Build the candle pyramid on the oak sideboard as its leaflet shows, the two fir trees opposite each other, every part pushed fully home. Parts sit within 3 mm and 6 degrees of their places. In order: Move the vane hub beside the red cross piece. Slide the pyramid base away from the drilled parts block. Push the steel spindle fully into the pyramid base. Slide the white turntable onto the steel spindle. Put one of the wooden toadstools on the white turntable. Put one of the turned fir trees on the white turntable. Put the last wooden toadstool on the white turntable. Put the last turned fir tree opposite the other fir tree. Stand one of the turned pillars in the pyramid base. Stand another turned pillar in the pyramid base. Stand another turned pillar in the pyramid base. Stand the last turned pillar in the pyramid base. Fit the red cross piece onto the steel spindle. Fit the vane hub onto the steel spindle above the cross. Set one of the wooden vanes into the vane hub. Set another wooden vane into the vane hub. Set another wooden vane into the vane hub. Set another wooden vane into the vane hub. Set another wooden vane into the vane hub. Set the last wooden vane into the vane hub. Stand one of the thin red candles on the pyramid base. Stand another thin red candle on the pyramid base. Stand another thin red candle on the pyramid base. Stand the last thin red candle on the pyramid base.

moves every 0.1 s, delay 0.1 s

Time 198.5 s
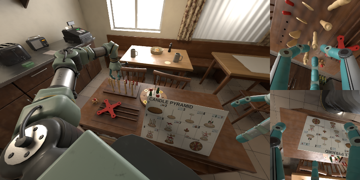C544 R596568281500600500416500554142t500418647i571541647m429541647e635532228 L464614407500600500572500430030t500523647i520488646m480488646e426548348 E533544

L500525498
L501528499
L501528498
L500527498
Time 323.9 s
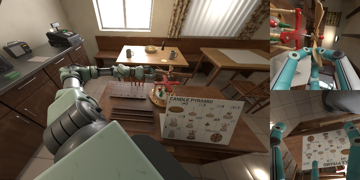C545 R606568255500600500433500574142t500418647i571541647m429541647e630532193 L537593389597519515507420560000t500510646i506495646m494495645e418568348 E548544

L498499497
hold
hold
hold
L500500500499501499500
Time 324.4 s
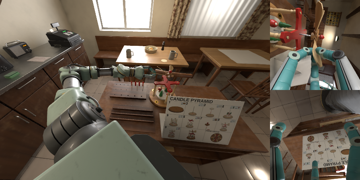C545 R606568255500600500433500574142t500418647i571541647m429541647e630532193 L537593388597519515507420560000t500510646i506495646m494495645e418568347 E548544

L502501502497503498500
L504502503497504496500
L505502503497504496500
L503502502
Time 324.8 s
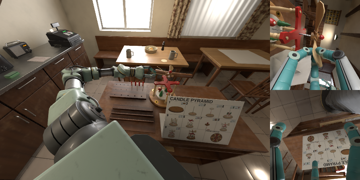C545 R606568255500600500433500574142t500418647i571541647m429541647e630532193 L538594390598517511507422562000t500510646i506495646m494495645e420571348 E548544

L501500500499501499500
hold
hold
L500498498
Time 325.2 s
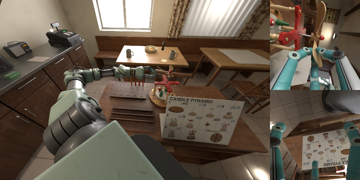C545 R606568255500600500433500574142t500418647i571541647m429541647e630532193 L538595390598515509506423563000t500510646i506495646m494495645e421573348 E548544

L501497498
L503498499
L505499499
L505500499
